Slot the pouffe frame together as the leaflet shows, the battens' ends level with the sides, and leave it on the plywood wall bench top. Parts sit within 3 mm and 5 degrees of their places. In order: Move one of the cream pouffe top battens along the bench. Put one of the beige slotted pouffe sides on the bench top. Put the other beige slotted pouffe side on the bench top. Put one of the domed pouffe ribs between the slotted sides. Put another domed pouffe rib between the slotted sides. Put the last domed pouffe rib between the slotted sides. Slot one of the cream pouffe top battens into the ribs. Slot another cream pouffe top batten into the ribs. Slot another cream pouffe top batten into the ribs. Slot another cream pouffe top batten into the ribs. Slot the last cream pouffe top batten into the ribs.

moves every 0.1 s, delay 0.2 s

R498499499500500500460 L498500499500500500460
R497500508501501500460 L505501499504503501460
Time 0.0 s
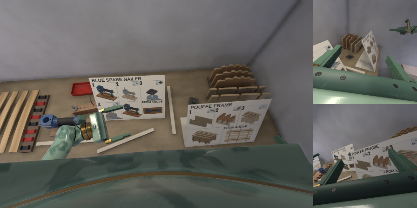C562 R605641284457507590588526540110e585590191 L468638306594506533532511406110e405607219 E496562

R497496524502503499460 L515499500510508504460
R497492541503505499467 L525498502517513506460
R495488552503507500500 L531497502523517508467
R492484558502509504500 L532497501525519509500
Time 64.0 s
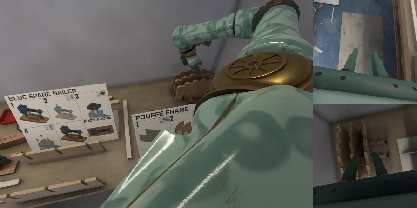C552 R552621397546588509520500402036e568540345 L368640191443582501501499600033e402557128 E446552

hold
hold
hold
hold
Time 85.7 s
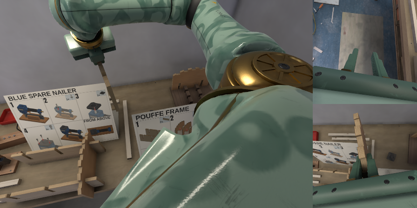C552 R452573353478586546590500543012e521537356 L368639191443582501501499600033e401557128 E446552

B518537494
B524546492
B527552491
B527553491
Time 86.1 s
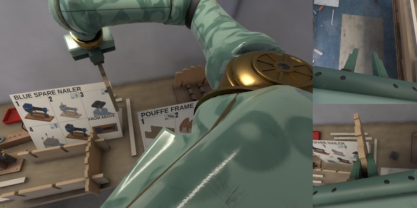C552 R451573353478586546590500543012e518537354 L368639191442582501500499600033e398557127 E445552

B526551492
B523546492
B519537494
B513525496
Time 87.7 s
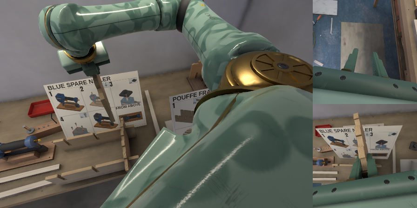C552 R446582343479586546591499542012e509541354 L368639191442582501501499600033e402557128 E446552

R479539463499505500500
R479541463500506500500
R480541464500507500500
R482540465499508500500
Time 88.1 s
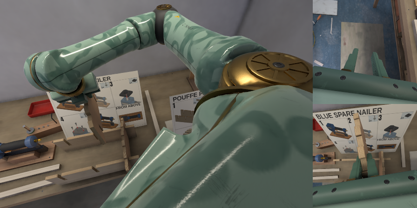C552 R438597329482586547593499536012e493548347 L368639191442582501501499600033e402557128 E446552

R484537468499508500500
R488530476500506500500
R491522484500504500500e504515498
R495512493
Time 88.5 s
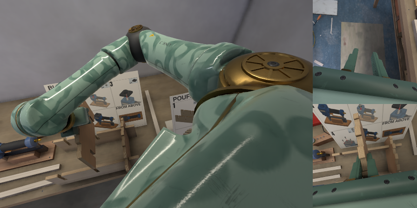C552 R431613315488587549597499525012e480556337 L368639191442582501501499600033e402557128 E446552

R497505498
hold
hold
hold
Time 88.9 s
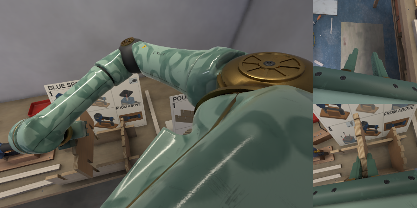C552 R430617312489587549597500523012e479559335 L368639191442582501501499600033e402557128 E446552

R497501500
R496501500
hold
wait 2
R498508501500501500500
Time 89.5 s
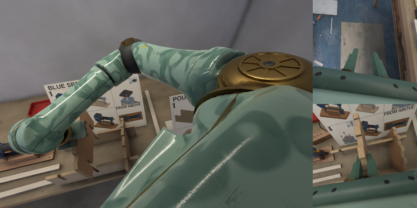C552 R430617312489587549597500523012e479559335 L368639191442582501501499600033e402557128 E446552

R500515502
R500516502
R498514500
R497514500
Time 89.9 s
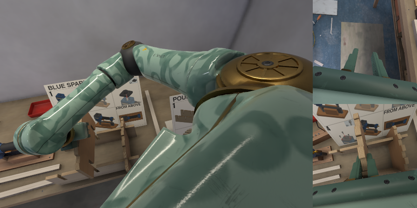C552 R431622313489587549598500522012e480562335 L368639191442582501501499600033e402557128 E446552

R497516499
R498522500
R498528500
R498528500
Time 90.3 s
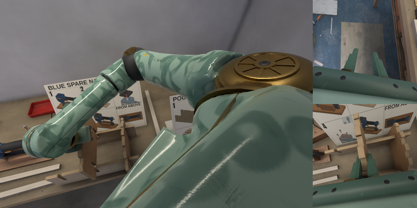C552 R431628313489587549598500522012e480566334 L368639191442582501501499600033e402557128 E446552

R498525499
R497525499
R497527500
R498528500
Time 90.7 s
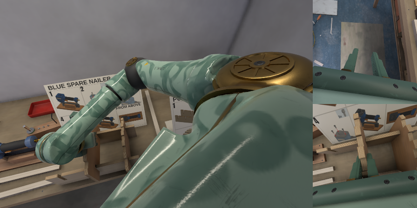C552 R431639313489587549598500522011e482572331 L368639191442582501501499600033e402557128 E446552

R498526500
R498521500
R498514500
R498508500
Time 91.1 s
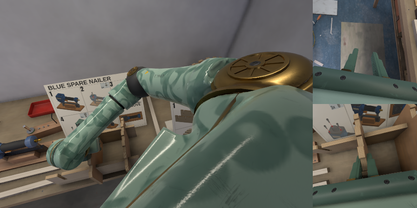C552 R431649313489587549598500522012e482577328 L368639191442582501501499600033e402557128 E446552

hold
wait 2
R498501499500500500500
hold
hold
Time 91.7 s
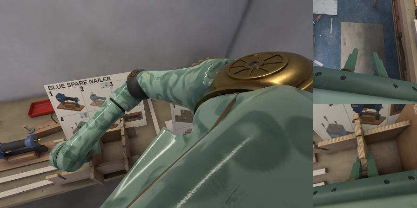C552 R431650313489586550598500522012e482578328 L368639191442582501501499600033e402557128 E446552

hold
R497502500500500500524
hold
hold
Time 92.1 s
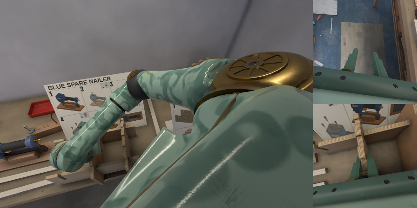C552 R431650313489586550598500522031e482578328 L368639191442582501501499600033e402557128 E446552

hold
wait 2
R498497500500500499500
R497484501
R498471504500501500500
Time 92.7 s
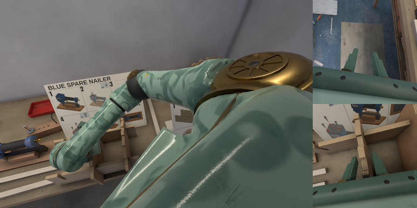C552 R431650313489586549598500522036e482578328 L368639191442582501501499600033e402557128 E446552

R504460509500504500500
R513460519500508500500
R526471531500514499500
R536484540500518499500
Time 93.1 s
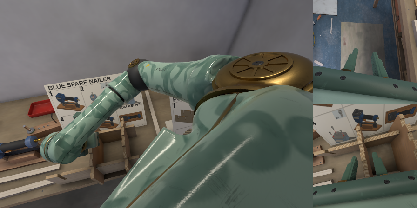C552 R434634317491586550599501517036e484570335 L368639191442582501501499600033e402557128 E446552

R541491543500519499500
R543494542500519499500
R545495542500520499500
R545496541500520499500
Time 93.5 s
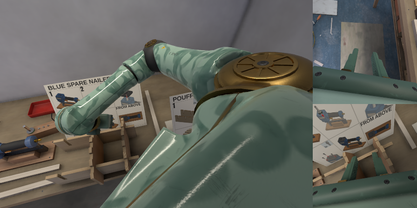C552 R451628333504587550600501491036e498563346 L368639191442582501501499600033e402557128 E446552

R545497541500520499500
R545498541500520499500
R545498541500520499500
R545498539501520499500
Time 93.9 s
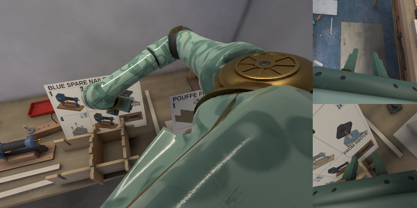C552 R470626351518587546593500463036e517557353 L368639191442582501501499600033e402557128 E446552

R545498538501520499500
R546498538501520499500
R546498537500520499500
R546498536500519499500
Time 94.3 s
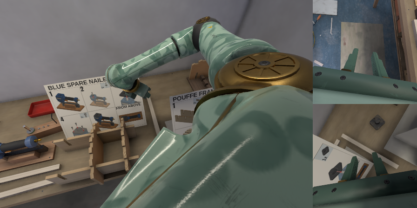C552 R490625367531586540579500438036e534552354 L368639191442582501501499600033e402557128 E446552

R546497535500519499500
R547497534500518500500
R547496533501518500500
R547495533501518499500
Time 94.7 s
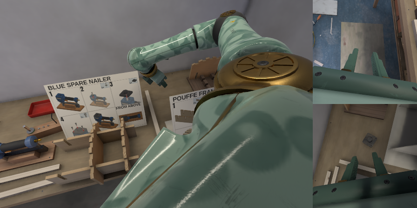C552 R511624383541586529559500419036e549548353 L368639191442582501501499600033e402557128 E446552

R547495532500518499500
R545495530500517500500
R544494529500516500500
R538495525500514500500
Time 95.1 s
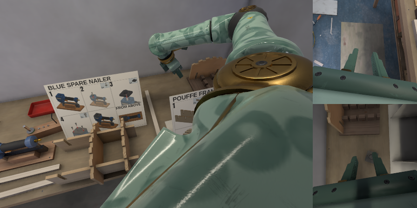C552 R532622397547586518536500407036e557545350 L368639191442582501501499600033e402557128 E446552

R528496518500511500500
R517497511500507500500
R506499504
hold
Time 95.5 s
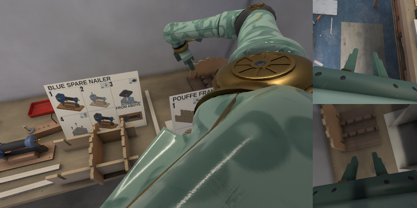C552 R546620406549586510520500402036e559544349 L368639191442582501501499600033e402557128 E446552

hold
R497501498500501499500
hold
R497500498500500500500 B500499500
B499495500
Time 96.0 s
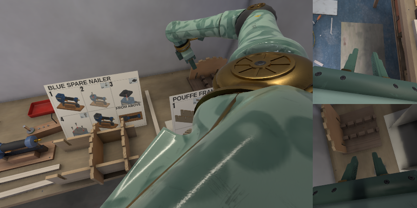C552 R546620406550586510519500402036e559544349 L368639191442582501501499600033e402557128 E446552

B498490501
R498502499 B497483502
B497477502
B496472502
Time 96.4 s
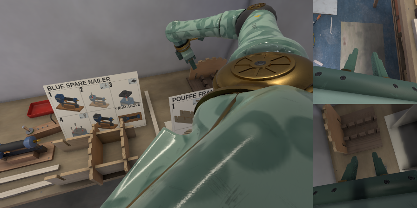C552 R546620406550586510520500402036e560544351 L368639192443582501501499600033e403557129 E446552

B495467502
B494463503
B493461503
B493458503
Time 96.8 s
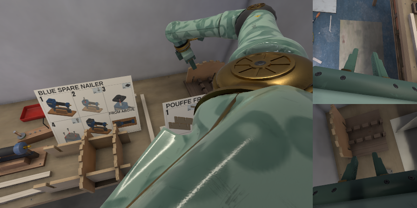C552 R546620406550586510520500402036e560544351 L368639191443582501501499600033e403557129 E446552

B493457503
B493458503
B494459503
B494462503
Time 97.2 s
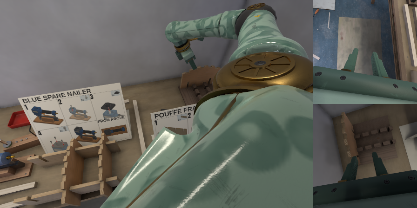C552 R546620406550586510520500402036e560544351 L368639191442582501501499600033e403557129 E446552

B494465503
B495470503
B496474502
B497480501
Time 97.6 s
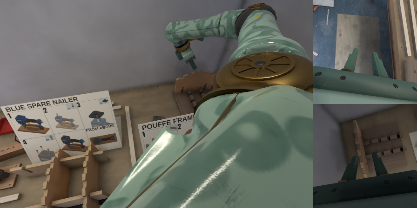C552 R546620406550586510520500402036e560544350 L368639191442582501501499600033e403557128 E446552

B498486501
B499493501
hold
hold
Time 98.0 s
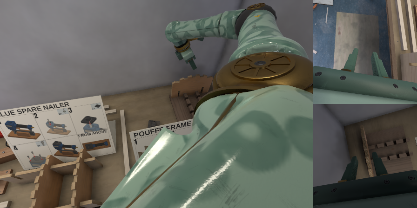C552 R546620406550586510520500402036e560544349 L368639191442582501501499600033e402557128 E445552

hold
hold
hold
hold
